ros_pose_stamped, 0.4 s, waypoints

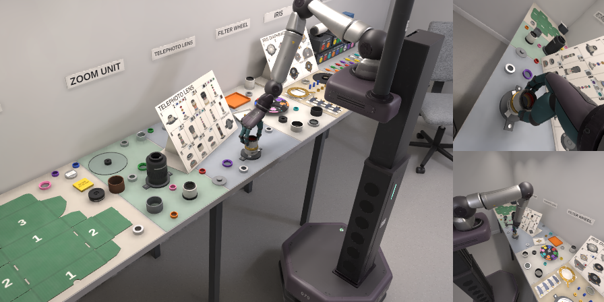R 398 241 73, -1 0 -100, 18 98 0, 46, tips 15 15 124, 24 77 125, 6 76 126, -10 43 56, -22 42 51. Base. Camera -526 1434 1056, 55 -61 -57, -73 -68 3
pose: {position: {x: 0.3979, y: 0.2408, z: 0.0727}, orientation: {x: -0.088, y: -0.996, z: -0.002, w: 0.003}}
gripper: {position: 0.0460}
thumb: {thumb_x: 0.0153, thumb_y: 0.0154, thumb_z: 0.1243}
index: {index_x: 0.0240, index_y: 0.0766, index_z: 0.1250}
middle: {middle_x: 0.0057, middle_y: 0.0761, middle_z: 0.1255}
ring: {ring_x: -0.0098, ring_y: 0.0427, ring_z: 0.0559}
little: {little_x: -0.0222, little_y: 0.0422, little_z: 0.0507}
base: {forward: 0.0000, left: 0.0000, turn_left: 0.000}

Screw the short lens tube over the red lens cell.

pose: {position: {x: 0.3974, y: 0.2401, z: 0.0719}, orientation: {x: -0.089, y: -0.996, z: -0.001, w: 0.004}}
gripper: {position: 0.0456}
thumb: {thumb_x: 0.0153, thumb_y: 0.0133, thumb_z: 0.1243}
index: {index_x: 0.0240, index_y: 0.0778, index_z: 0.1251}
middle: {middle_x: 0.0057, middle_y: 0.0782, middle_z: 0.1255}
ring: {ring_x: -0.0099, ring_y: 0.0429, ring_z: 0.0558}
little: {little_x: -0.0219, little_y: 0.0422, little_z: 0.0506}
base: {forward: 0.0000, left: -0.0002, turn_left: 0.000}
